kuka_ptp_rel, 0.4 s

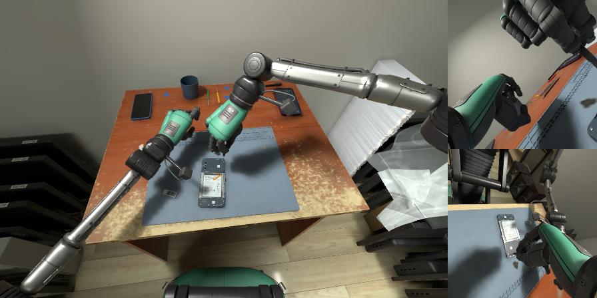R joints 91 28 -94 85 117 -71 -85, 461 -4 848, 11 3 -99, -67 74 -5, 0, tips 13 38 125, 21 48 122, 4 54 123, -9 33 67, -19 34 62. L joints 13 29 -27 104 -3 -8 23, 582 94 824, 73 -26 -63, -52 38 -76, 10, tips 17 -29 107, 18 -65 108, 6 -43 74, -10 -40 66, -21 -40 60. Torso joints 217. Base. Head 0 44. Camera 148 0 1259, 60 0 -80, 0 -100 0

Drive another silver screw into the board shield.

R: PTP_REL {A1 -0.10, A2 -0.04, A3 -0.02, A4 -0.07, A5 -0.06, A6 0.05, A7 -0.06}
R: GRIP(0.4)
L: GRIP(10.3)
